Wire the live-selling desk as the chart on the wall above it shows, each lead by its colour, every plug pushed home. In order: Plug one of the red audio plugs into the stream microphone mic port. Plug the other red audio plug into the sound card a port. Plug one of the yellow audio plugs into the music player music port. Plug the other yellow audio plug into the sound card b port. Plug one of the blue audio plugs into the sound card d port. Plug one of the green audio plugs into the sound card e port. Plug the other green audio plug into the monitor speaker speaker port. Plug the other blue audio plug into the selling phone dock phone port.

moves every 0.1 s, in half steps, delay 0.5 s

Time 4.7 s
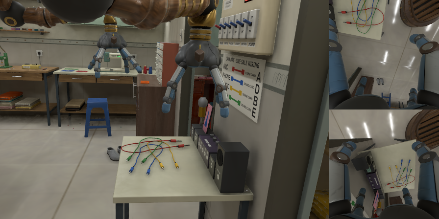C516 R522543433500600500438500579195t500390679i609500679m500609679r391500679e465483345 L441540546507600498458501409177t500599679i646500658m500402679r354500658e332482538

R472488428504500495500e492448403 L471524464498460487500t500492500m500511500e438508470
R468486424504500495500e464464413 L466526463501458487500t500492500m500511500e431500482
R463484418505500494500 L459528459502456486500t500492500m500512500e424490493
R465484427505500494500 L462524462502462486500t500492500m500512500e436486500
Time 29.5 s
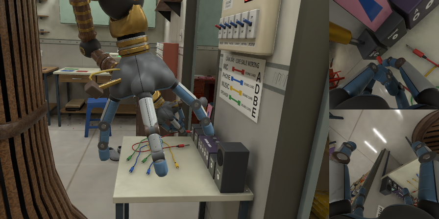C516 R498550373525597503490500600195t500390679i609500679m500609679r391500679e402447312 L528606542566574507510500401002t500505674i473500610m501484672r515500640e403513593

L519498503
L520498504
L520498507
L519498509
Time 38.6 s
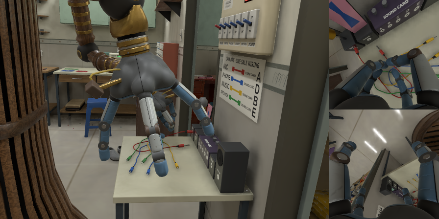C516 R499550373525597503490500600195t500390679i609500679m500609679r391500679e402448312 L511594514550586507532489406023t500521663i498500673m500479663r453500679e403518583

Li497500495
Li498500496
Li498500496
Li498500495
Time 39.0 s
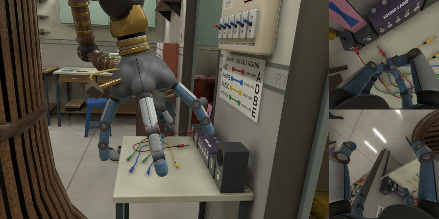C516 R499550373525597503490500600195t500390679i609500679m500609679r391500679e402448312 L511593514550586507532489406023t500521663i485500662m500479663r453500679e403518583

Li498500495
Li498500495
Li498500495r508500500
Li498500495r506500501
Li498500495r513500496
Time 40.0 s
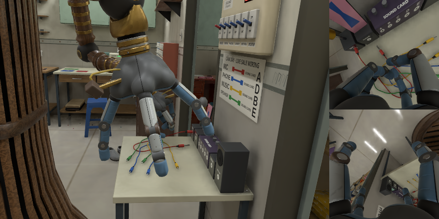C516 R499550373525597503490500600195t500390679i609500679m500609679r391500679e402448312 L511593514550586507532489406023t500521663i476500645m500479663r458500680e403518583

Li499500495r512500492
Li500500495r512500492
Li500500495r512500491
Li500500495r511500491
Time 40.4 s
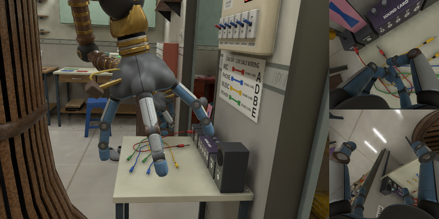C516 R499550373525597503490500600195t500390679i609500679m500609679r391500679e402448312 L511593514550586507532489406023t500521663i474500639m500479663r474500674e403518583

Li500500495r511500490
L499500502i500500495r510500490
L503508503i500500495r510500490
L510518506i500500495r509500490
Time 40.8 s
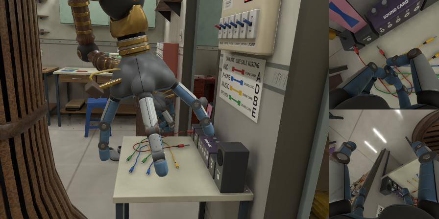C516 R499550373525597503490500600195t500390679i609500679m500609679r391500679e402448312 L511593514550586507532489406023t500521663i473500632m500479663r491500663e403518583

L522530508i500500495r509500489
L528542511i501500495r509500489
L531548513i501500496r508500489
L529548512i502500498r508500489
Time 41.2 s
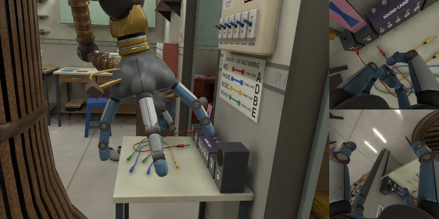C516 R499550373525597503490500600195t500390679i609500679m500609679r391500679e402448312 L511594514550586507532489406023t500521663i473500625m500479663r501500654e403518583

L525544511r508500489
L519538509r507500489
L513532509r507500489
L507524504r507500489
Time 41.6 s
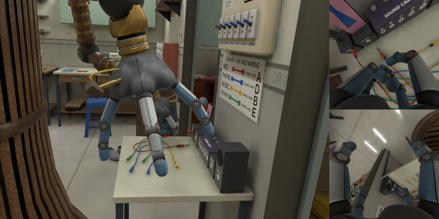C516 R499550373525597503490500600195t500390679i609500679m500609679r391500679e402448312 L516600516550586507532489406023t500521663i473500616m500479663r508500646e405519579

L505518504
L503512503r507500489
L500508503
L499504502
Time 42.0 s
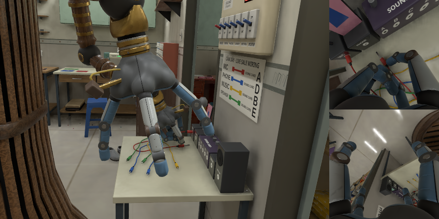C516 R499550373525597503490500600195t500390679i609500679m500609679r391500679e402448312 L522611518550586507532489406023t500521663i473500611m500479663r513500640e407521574

Lr507500489
hold
hold
Lt500493505m500506500r507500488
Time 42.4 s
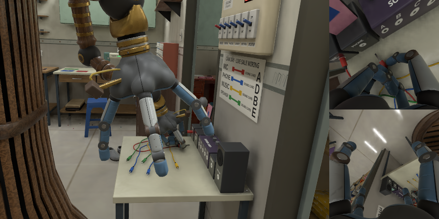C516 R499550373525597503490500600195t500390679i609500679m500609679r391500679e402448312 L524615519550586507532489406023t500521663i473500610m500479663r514500640e408522571

L499500502498500499500
Lt500492504m500506500
Lm500511491
Lt500490501m500511491
Lt500482489m499511491
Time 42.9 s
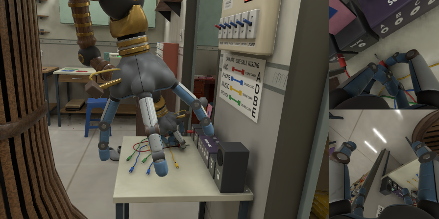C516 R499550373525597503490500600195t500390679i609500679m500609679r391500679e402448312 L524616519550586507532489406022t500521663i474500610m500479662r515500640e408522571

Lt500482489m500511491
L499508507
Lt500487491m500514489
hold
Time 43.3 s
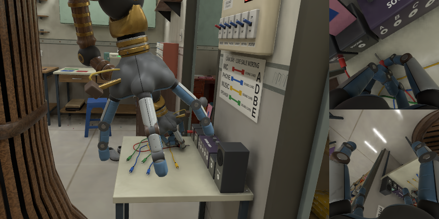C516 R498550373525597503490500600195t500390679i609500679m500609679r391500679e402448312 L524615518551586506531488406008t500514669i474500610m500486661r515500640e408522571

Lm501515488
Lt500489492
Lm501516488
L498502506
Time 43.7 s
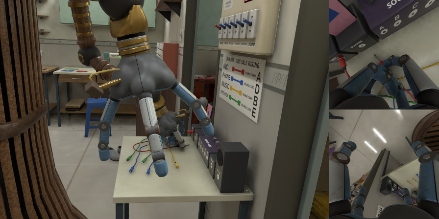C516 R499550373525597503490500600195t500390679i609500679m500609679r391500679e402448312 L524615518551586506531488406007t500509668i474500610m499482663r515500640e408522571

L498498506
L498488506502502501500
L499474502502504501500
L499462492503506503500
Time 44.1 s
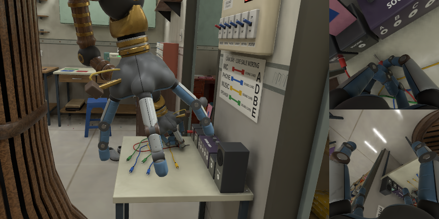C516 R498550373525597503490500600195t500390679i609500679m500609679r391500679e402448312 L524615518551586506531488406006t500508668i474500610m499482663r515500640e408522571

L497458482505510507500
L499468462508516509500
L501482448509520511500
L508490451511518509500
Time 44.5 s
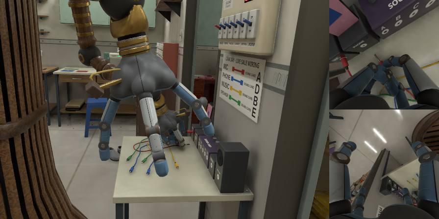C516 R499550373525597503490500600195t500390679i609500679m500609679r391500679e402448312 L524613518550586506531489405006t500507667i474500610m499482663r515500640e408522572

L513496466508512507500
L514502483503506503500
L513502498
L506502502
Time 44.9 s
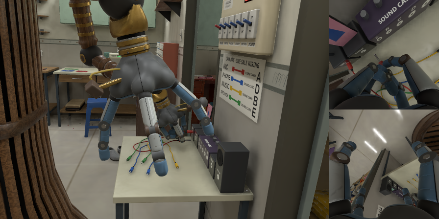C516 R498550373525597503490500600195t500390679i609500679m500609679r391500679e402447312 L524606512546589506521495402006t500508667i474500610m499482664r515500640e410522571

hold
L499498502
hold
hold
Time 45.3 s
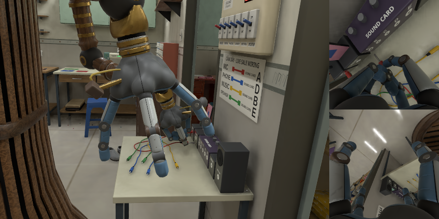C516 R499550373525597503490500600195t500390679i609500679m500609679r391500679e402448312 L528606505542590506514500401006t500508668i474500610m499482663r515500640e413524560

hold
L504500501500504500500
L511500502500506497500
L513500503e499504483
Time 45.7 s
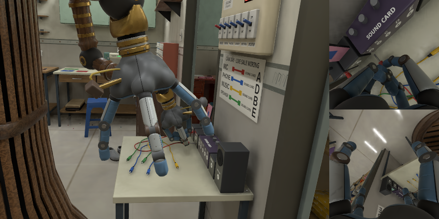C516 R499550373525597503490500600195t500390679i609500679m500609679r391500679e402448312 L528606506543590506514500401006t500507668i474500610m499482664r515500640e413524560

L515500505
L513498503
L511498502
hold
hold
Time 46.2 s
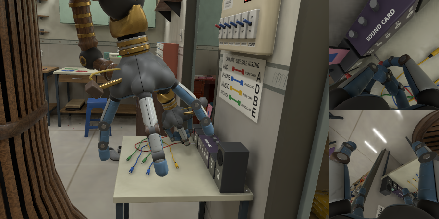C516 R499550373525597503490500600195t500390679i609500679m500609679r391500679e402448312 L530606506544590505511500401006t500507667i474500610m499481664r515500640e413525558

L499498502
hold
hold
hold
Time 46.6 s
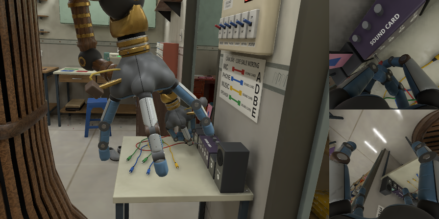C516 R499550373525597503490500600195t500390679i609500679m500609679r391500679e402448312 L533606506544590505511500401006t500507667i474500610m499481664r515500640e413525555

L502498501
L506498502
L506500502
L506500502
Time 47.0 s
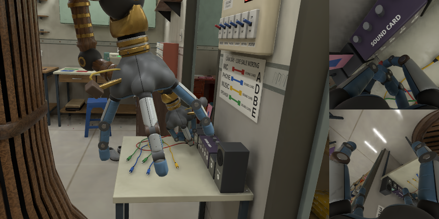C516 R499550373525597503490500600195t500390679i609500679m500609679r391500679e402448312 L533606506544590505511500401006t500508668i474500610m499482664r515500640e413525554

hold
L502498504
hold
hold
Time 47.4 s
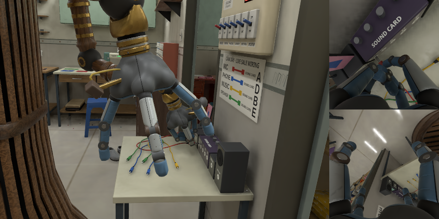C516 R499550373525597503490500600195t500390679i609500679m500609679r391500679e402448312 L534606506544590505511500401006t500507667i474500610m498481664r515500640e413526552

L503498505
L505498510
L505496507
L505494504
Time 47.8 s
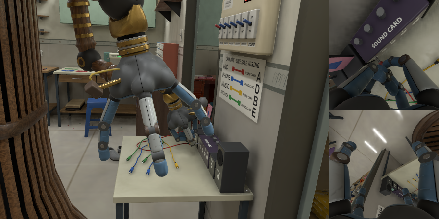C516 R498550373525597503490500600195t500390679i609500679m500609679r391500679e402448312 L535606506544590505511500401006t500507667i474500610m498481664r515500640e413526551

L504496501
L506498500
L506500500
L506500500
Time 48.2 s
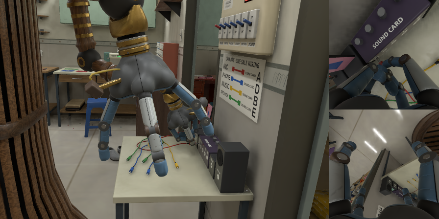C516 R498550373525597503490500600195t500390679i609500679m500609679r391500679e402448312 L535606506544590505511500401006t500507667i474500610m499482664r515500640e413526551

L506502502
L505502504
L505500507
L505500510
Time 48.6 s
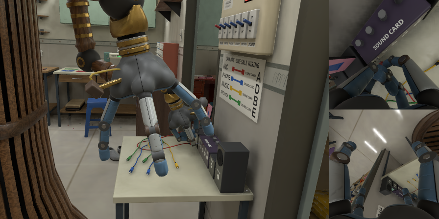C516 R498550373525597503490500600195t500390679i609500679m500609679r391500679e402448312 L536606506543590505511500401006t500507667i474500610m497482663r515500640e413526549

L502498507
L500498503
hold
hold
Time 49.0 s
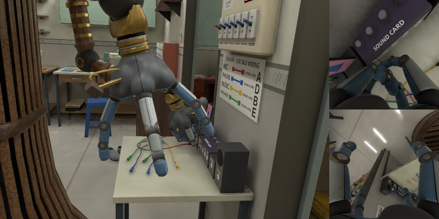C516 R498550373525597503490500600195t500390679i609500679m500609679r391500679e402448312 L537607506544590505511500401006t500507667i474500610m497482663r515500640e413526547

Lt500506499m500496499
Lt500511502m501494499
Lm503488507
Lt500510502m503489507
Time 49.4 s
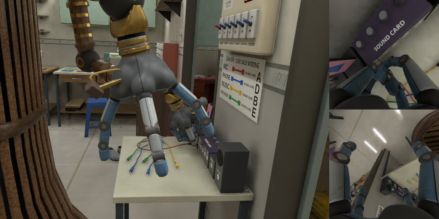C516 R499550373525597503490500600195t500390679i609500679m500609679r391500679e402448312 L537606506544590505511500401006t500507667i474500610m497482663r515500640e413526547

Lt500511501m501499503
Lt500511501m500504502
Lt500511502m500506501
Lt500507502m500503502
Lt500504502m500500503
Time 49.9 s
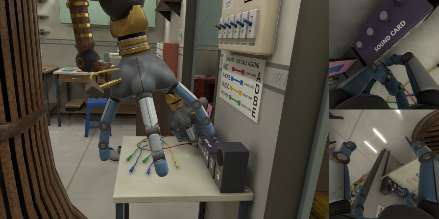C516 R499550373525597503490500600195t500390679i609500679m500609679r391500679e402448312 L537607506544590505511500401021t500516668i474500610m499476664r515500640e413526547

Lt500502502
Lt500502502m500498503
Lt500503502m500497503
Lt500503502m500497503
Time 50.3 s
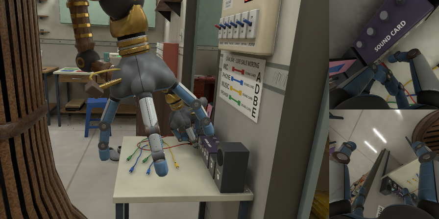C516 R499550373525597503490500600195t500390679i609500679m500609679r391500679e402448312 L537606506544590505511500401035t500529670i474500610m500475669r515500640e413526547

L494496500502500491500t500503502m500497503
L486498501502500483500m500497503
L477500502501502474500t500501501m500497503
L473502500502502470500
L476502500502502473500m500499501
L483500498501502480500
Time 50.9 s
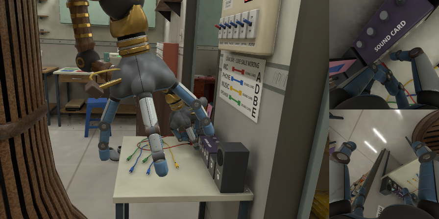C516 R499550373525597503490500600195t500390679i609500679m500609679r391500679e402448312 L537606506544590505511500401044t500536674i474500610m500472675r515500640e413526547

L490500499
hold
L499500502498500499500
hold
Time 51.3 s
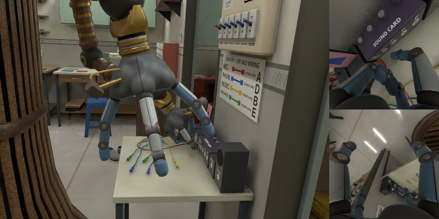C516 R499550373525597503490500600195t500390679i609500679m500609679r391500679e402448312 L534606506559580507511500401050t500538676i474500610m500468678r515500640e413524564

L497498503
hold
hold
Lt500495505m500507500
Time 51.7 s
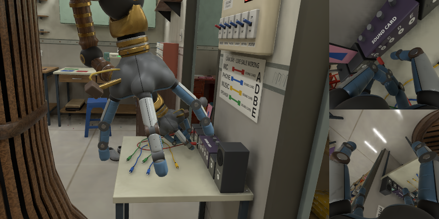C516 R498550373525597503490500600195t500390679i609500679m500609679r391500679e402448312 L532606506566575507510500400050t500538676i474500610m500468679r515500640e411523568

Lm500514494
Lt500495505m500514494
Lt500489501m500514493
Lt500486498m500513492
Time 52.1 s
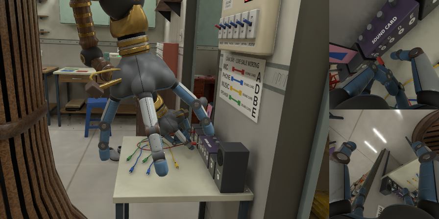C516 R499550373525597503490500600195t500390679i609500679m500609679r391500679e402448312 L532606506567574506510500400050t500538676i474500610m500468679r515500640e411523568

Lt500482495m500513492
Lt500481492m500513492
Lt500481491m501512491
Lt500480488m502512491
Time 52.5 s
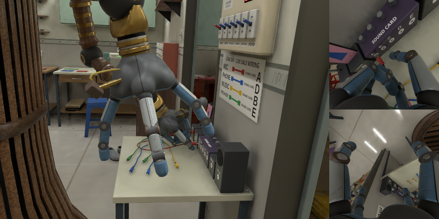C516 R499550373525597503490500600195t500390679i609500679m500609679r391500679e402448312 L532606506567574506510500400034t500533681i474500610m500479674r515500640e411523568

Lt500479487
Lt500482488m502515490
Lt500489493m501518488
Lt500491494
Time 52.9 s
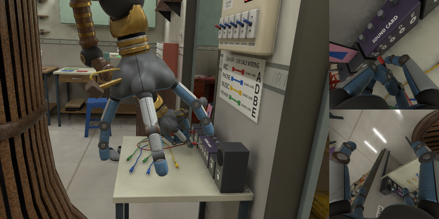C516 R499550373525597503490500600195t500390679i609500679m500609679r391500679e402448312 L532606506567574507510500401006t500513677i474500610m499487670r515500640e411523569

L506498502
L519498503
L526498504
L529498504
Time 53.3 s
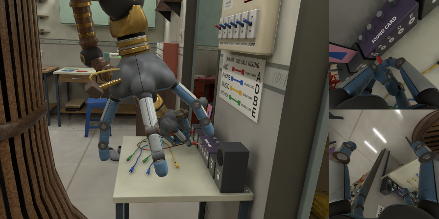C516 R498550373525597503490500600195t500390679i609500679m500609679r391500679e402448312 L532606506567574507510500401002t500504673i474500610m500483672r515500640e411523568

L523498501
L517498502
L517498504
L518498507
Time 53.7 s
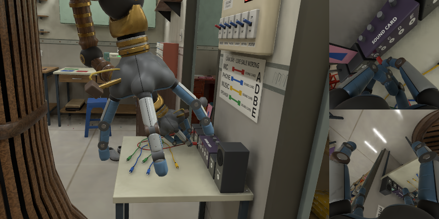C516 R498550373525597503490500600195t500390679i609500679m500609679r391500679e402448312 L532606505566575506510500401002t500504673i474500610m499483672r515500640e412523567

hold
L516498509
L512498508
L503498505
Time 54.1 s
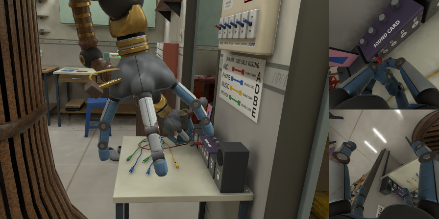C516 R498550373525597503490500600195t500390679i609500679m500609679r391500679e402448312 L535606505566575507510500401002t500503672i474500610m498482672r515500640e412524565

L499500504
hold
hold
L502498504
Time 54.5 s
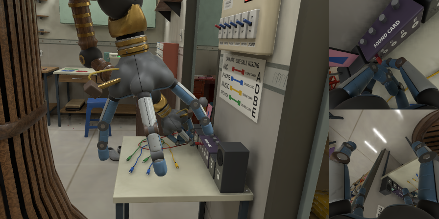C516 R498550373525597503490500600195t500390679i609500679m500609679r391500679e402448312 L535606505566575507510500401001t500503672i474500610m498482672r515500640e412523565

hold
Lt500511504m500494500
Lm501494500
Lt500511504m501494500
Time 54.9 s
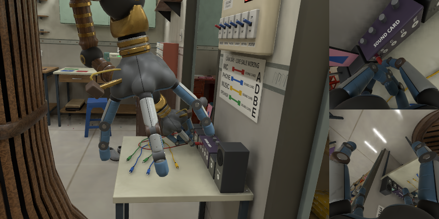C516 R499550373525597503490500600195t500390679i609500679m500609679r391500679e402448312 L535606506566574506510500401002t500504673i474500610m499482672r515500640e412523566

Lt500511503m501489504
Lt500511502m500495504
Lt500510502m500500503
Lt500504500
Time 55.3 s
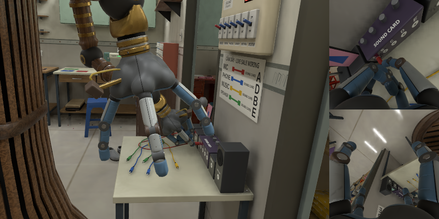C516 R499550373525597503490500600195t500390679i609500679m500609679r391500679e402448312 L535606506567574506510500400003t500505673i474500610m499482672r515500640e412523566

Lt500500499m500502502
Lt500498498m500499502
Lt500498498m500498503
Lt500498498
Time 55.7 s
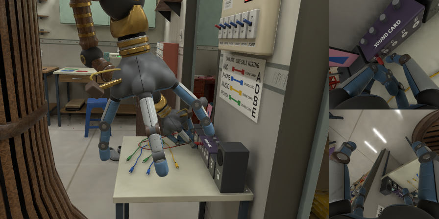C516 R499550373525597503490500600195t500390679i609500679m500609679r391500679e402448312 L535606506567574506510500400030t500521678i474500610m500472675r515500640e412523566

Lt500497498
Lt500497497
L494496500t500497497
L490494499t500497497
L483486501t500497497
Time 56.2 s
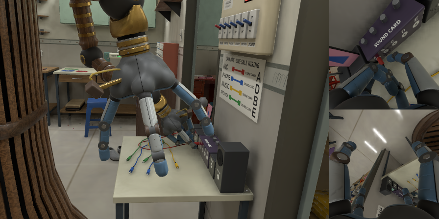C516 R499550373525597503490500600195t500390679i609500679m500609679r391500679e402448312 L535606506567574506510500400030t500522676i474500610m500472679r515500640e412523566

L473478500t500497497
L464472495500504503500
L464470487499512507500t500499500
L465470483501518511500t500500501
L467468474501524517500t500501501
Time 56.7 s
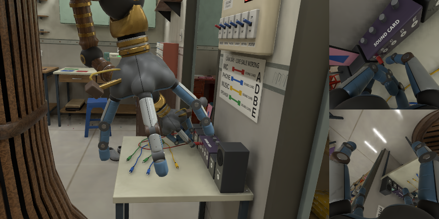C516 R499550373525597503490500600195t500390679i609500679m500609679r391500679e402448312 L533605506567574506510500400026t500518672i474500610m500472679r515500640e412523568

L468468470500526518500
L468468472501528517500t500500498
L468466470503528518500
L468466470504528520500
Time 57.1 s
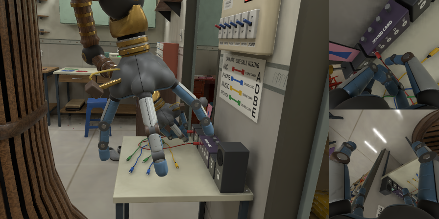C516 R498550373525597503490500600195t500390679i609500679m500609679r391500679e402448312 L527599503564576502504500400024t500516670i474500610m500472679r515500640e411521575

L471472472504526517500t500499498
L479478482502520513500t500498498
L486486488501512508500t500498498
Lt500499498
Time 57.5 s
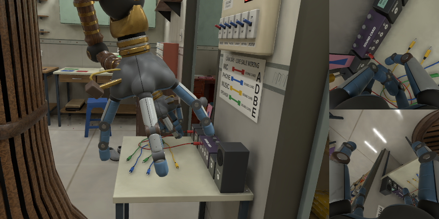C516 R499550373525597503490500600195t500390679i609500679m500609679r391500679e402448312 L518592496552585491482500402024t500516669i474500610m500472679r515500640e417517583

hold
L499498502
hold
L499498502500504500500t500497497i541500560m500516485r455500539
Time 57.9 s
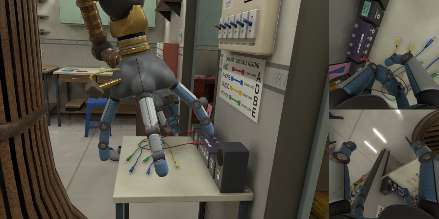C516 R499550373525597503490500600195t500390679i609500679m500609679r391500679e402448312 L513587491541590486467500406023t500515667i474500610m500472679r515500640e421516584

L499498502500510500500t500503497i620500574m500508488r375500540
L500498500498518499500t500508498i665500542m500500490r352500513
L500500497498528499500i633501496m500496494
L501500496500534500500r451500477
L501500496500534500500i519500487
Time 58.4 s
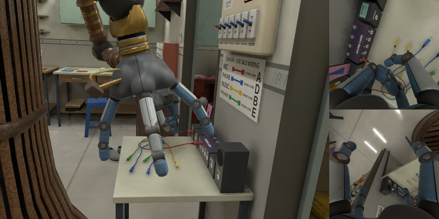C516 R499550373525597503490500600195t500390679i609500679m500609679r391500679e402448312 L513587490541590485466500406021t500514665i473500612m500473679r514500641e421516584

L501498496499534502500t500501500i512500491r493500494
L501498496499534502500t500500501
L502498494498534499500t500500499r495500496
L501498496498534499500t500500499r495500496
